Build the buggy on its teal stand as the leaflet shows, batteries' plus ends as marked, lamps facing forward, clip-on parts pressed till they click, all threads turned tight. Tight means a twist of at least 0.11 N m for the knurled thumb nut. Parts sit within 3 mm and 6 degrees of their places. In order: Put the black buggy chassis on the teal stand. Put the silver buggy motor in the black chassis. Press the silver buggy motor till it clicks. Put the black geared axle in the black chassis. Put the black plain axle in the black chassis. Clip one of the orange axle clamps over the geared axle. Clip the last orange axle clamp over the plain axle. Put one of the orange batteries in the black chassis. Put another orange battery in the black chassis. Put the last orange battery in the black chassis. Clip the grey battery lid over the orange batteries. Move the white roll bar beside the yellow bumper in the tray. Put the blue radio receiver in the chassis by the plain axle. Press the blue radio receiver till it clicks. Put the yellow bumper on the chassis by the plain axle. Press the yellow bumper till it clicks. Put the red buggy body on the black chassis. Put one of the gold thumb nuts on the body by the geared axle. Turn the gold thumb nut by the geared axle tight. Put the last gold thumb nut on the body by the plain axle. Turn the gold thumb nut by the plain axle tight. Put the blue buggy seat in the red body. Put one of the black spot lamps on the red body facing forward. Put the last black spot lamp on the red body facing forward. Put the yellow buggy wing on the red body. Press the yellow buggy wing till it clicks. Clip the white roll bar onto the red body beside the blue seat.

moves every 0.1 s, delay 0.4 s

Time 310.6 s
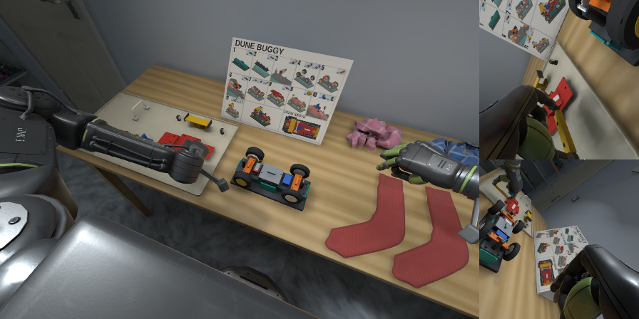C555 R591610320485585550427456552000t521544580i518548624m506543575r490540566l478539560e627578212 L463641343456588517463499407045t516495625i515414625m506455563r490457556l478458551e406563320 E522555

L547479489e552497520
L547480488
L547481488
L547483488e553495508
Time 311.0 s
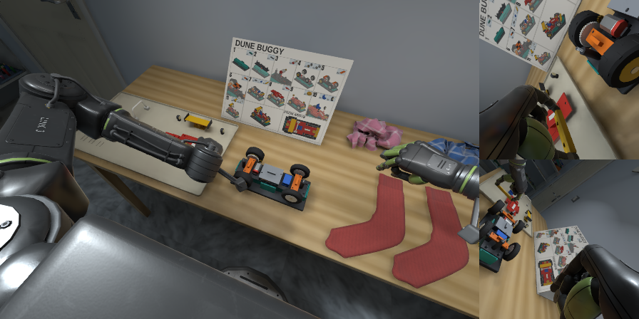C555 R591610320485585550427456552000t521544580i518548624m506543575r490540566l478539560e627578212 L478633340456588517463499407045t516495625i515414625m506455563r490457556l478458551e423563329 E522555

L547484488499500500500e557480506
L547484488e559468502
L548486488e560466496
L548487488e556473490
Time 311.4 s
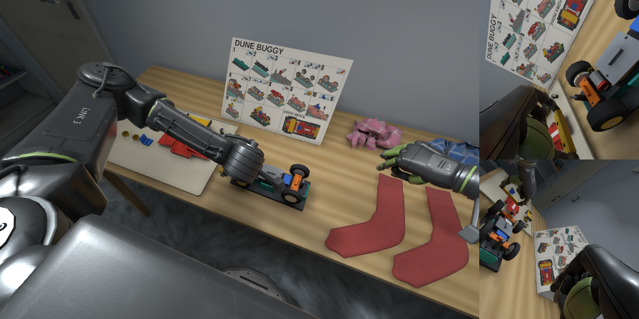C555 R591610320485585550427456552000t521544580i518548624m506543575r490540566l478539560e627578211 L501624334455588517463499407045t516495625i515414625m506455563r490457556l478458551e445562334 E522555

L548489488500500500500e550487487
L548492488e545498485
Re500500500 L548496488500501500500e542511483
L548502489500501500500e538527481
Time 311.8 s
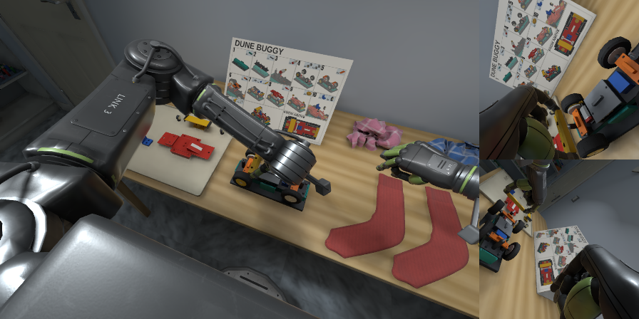C555 R590610320485585550427456552000t521544580i518548624m506543575r490540566l478539560e626578211 L519619330454587516463498407045t516495625i515414625m506455563r490457556l478458551e470549332 E522555

L546510489e535538478
L539521490e529544476
L529530493e521546476
L516533496501500500500e511541480
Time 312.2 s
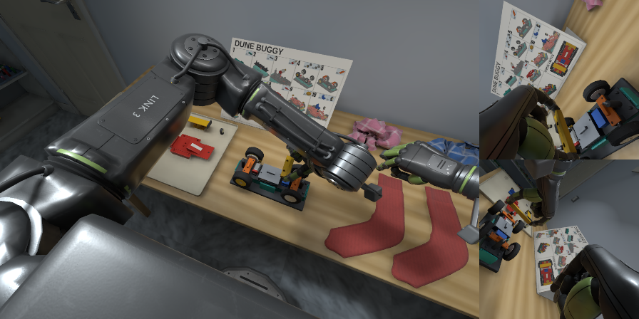C555 R590610320485585550427456552000t521544580i518548624m506543575r490540566l478539560e626578212 L543617324454587516463497407045t516495625i515414625m506455563r490457556l478458551e488554325 E522555

L505530498e504533485
L499525500e498527490
L497520501e497523492
L496514501e495517495
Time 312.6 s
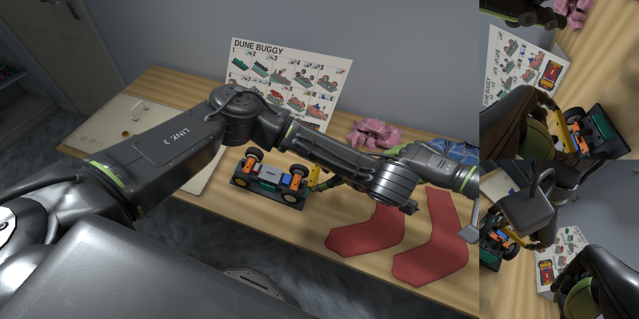C555 R590610320485585550427456552000t521544580i518548624m506543575r490540566l478539560e626578212 L556627321453587516463497407045t516495625i515414625m506455563r490457556l478458551e497572316 E522555

L496510500e496512496
L497505500e498507498
hold
hold
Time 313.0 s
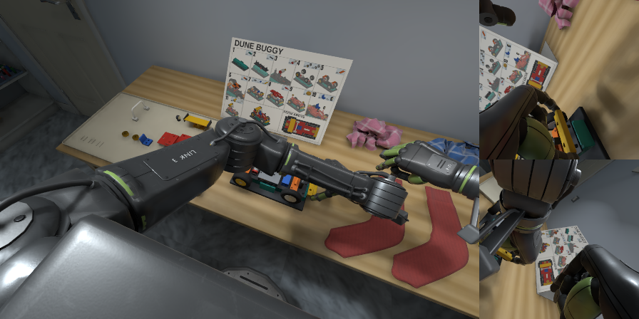C555 R590610320485585550427456552000t521544580i518548624m506543575r490540566l478539560e626578212 L557637321453587516463497407045t516495625i515414625m506455563r490457556l478458551e496581312 E522555

hold
hold
hold
L498499500
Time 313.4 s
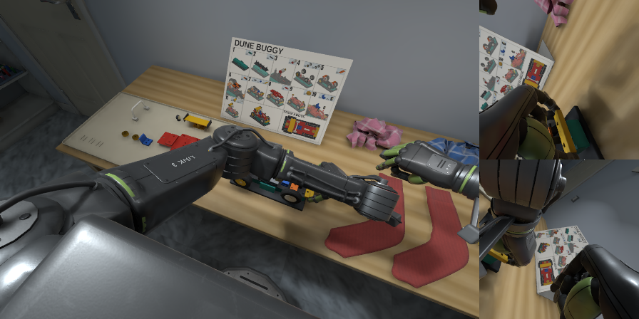C555 R590610320485585550427456552000t521544580i518548624m506543575r490540566l478539560e626578212 L556639321453587516463498407045t516495625i515414625m506455563r490457556l478458551e495583312 E522555

hold
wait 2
L497498499500501501500
L495498500500501502500
L494499500500501502500
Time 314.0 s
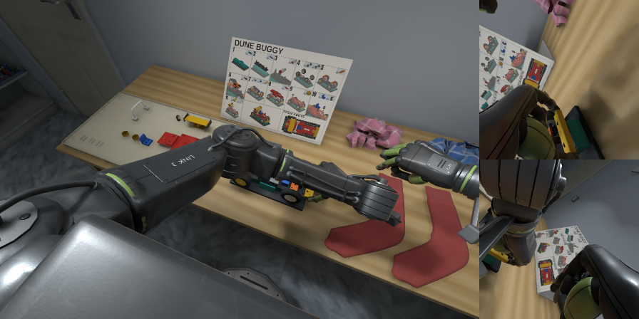C555 R590610320485585550427456552000t521544580i518548624m506543575r490540566l478539560e626578212 L556639321454587516463498407045t516495625i515414625m506455563r490457556l478458551e495583312 E522555

L495499500500501502500
L496499500
hold
hold
hold
